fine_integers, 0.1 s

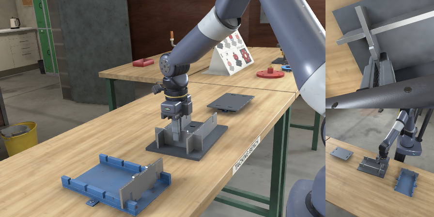R 483 -244 44, 0 0 -100, -19 -98 0, 6. Base. Camera 224 605 440, 32 -89 -32, -95 -32 -6
48311,-24430,4405,31253,-2973,-29,577,0,0,0

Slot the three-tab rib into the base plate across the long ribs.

48289,-24499,4255,31259,-2978,-17,1977,2,7,0
